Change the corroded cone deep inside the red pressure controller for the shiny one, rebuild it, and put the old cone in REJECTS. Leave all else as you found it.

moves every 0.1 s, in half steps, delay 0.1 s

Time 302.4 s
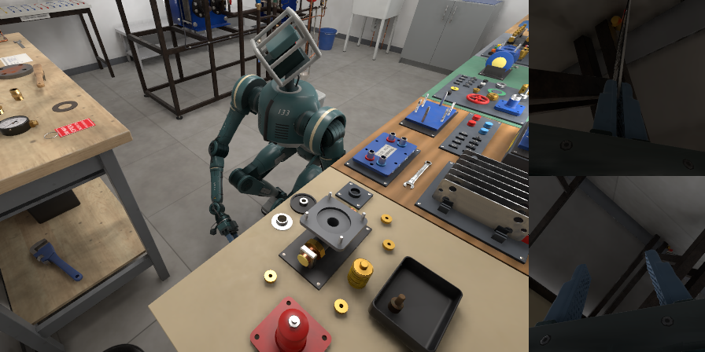C542 R473767420553534422531578555059e444704524 L643795368536560429589455508004e580713444

L504486501495500496500
L502492501
hold
hold
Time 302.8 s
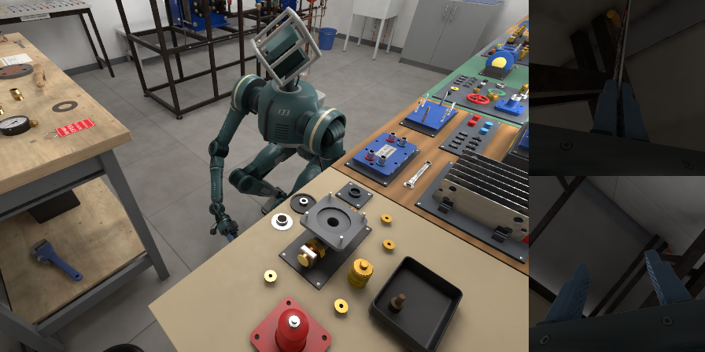C542 R473767420553534422531578555059e444704524 L643793368537558427588454509004e579714446

hold
L500498500
Le505500509
hold
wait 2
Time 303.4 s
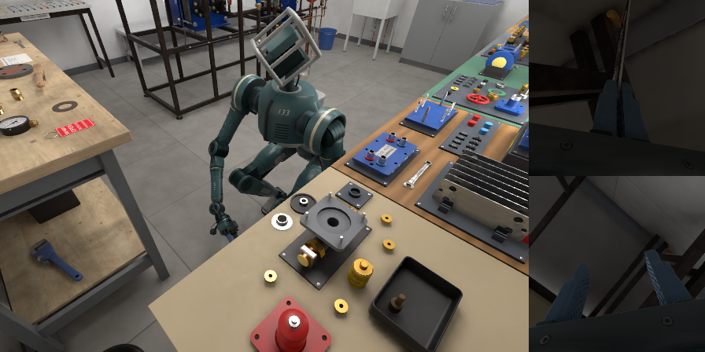C542 R473767420553534422531578555059e444704524 L643793368537558427588454509004e579714447

L507498492494492509500
L517496485491484518500
L522494483489482522500
L523494485490482520500
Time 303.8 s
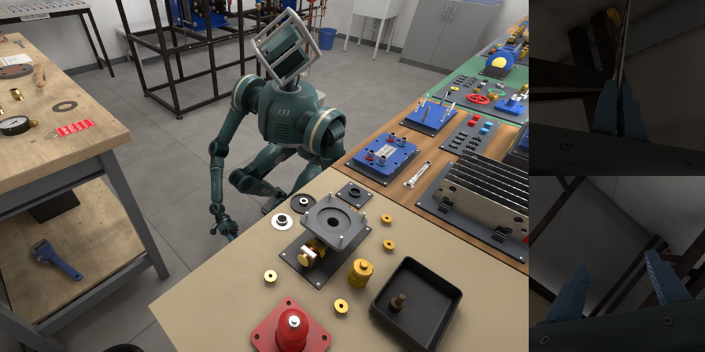C542 R473767420553534422531578555059e444704524 L645792366538558428590460515004e581713445

L523494485489482522500
L521494485489482522500
L521492485487480521500
L517492485490482520500
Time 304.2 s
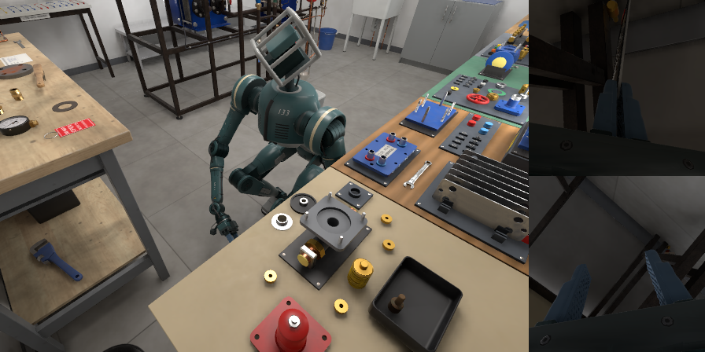C542 R473767420553534422531578555059e444704524 L650791363538558428593476529004e586710440

L508496486494490515500
L500502489499496508500
L494504489500500504500
L493502491
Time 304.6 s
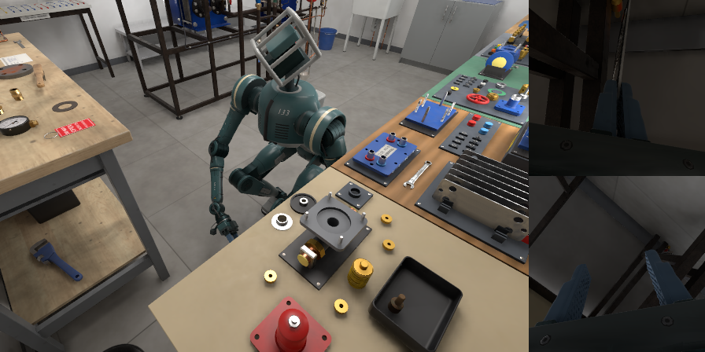C542 R473767420553534422531578555059e444704524 L652791360538559429592487538004e589707436

L496500494499500502500
hold
hold
L501500496499502502500
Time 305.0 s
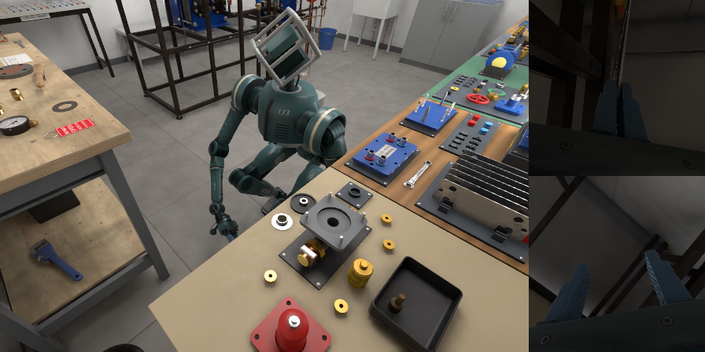C542 R473767420553534422531578555059e444704524 L651791359538560429591488539004e590707435

L503498493
hold
hold
hold
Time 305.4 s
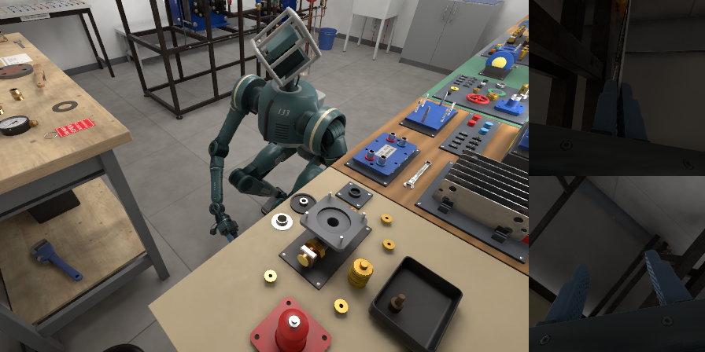C542 R473767420553534422531578555059e444704524 L651791358536560429592489538004e591705433

L497502503
L494502504
L493504506
L493504508498500499500
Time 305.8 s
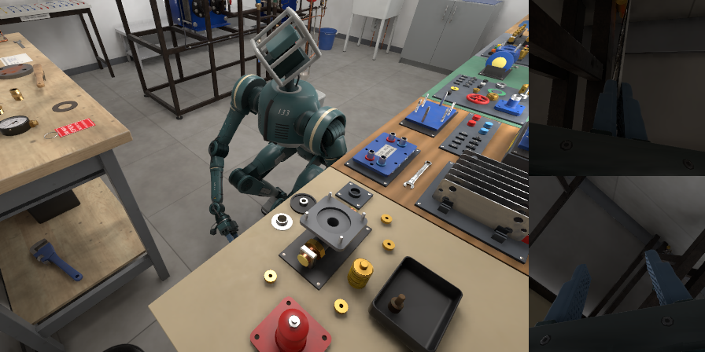C542 R473767420553534422531578555059e444704524 L651791359537560429592489538004e590706434

L492506510
L489506511501500498500
L490504509501500498500
L489504511
